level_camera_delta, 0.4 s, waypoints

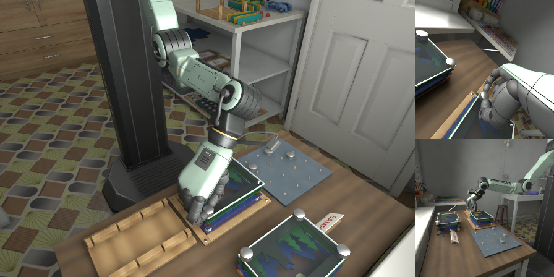R 1 514 394, 0 100 0, -67 0 -74, 7, tips 18 38 129, 28 75 131, 8 53 84, -13 51 74. Base. Camera 1304, 0 61 79, 100 -1 0

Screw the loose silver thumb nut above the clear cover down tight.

R500500500500500500503t505497499i496503499m500500499r500500499 B500500500
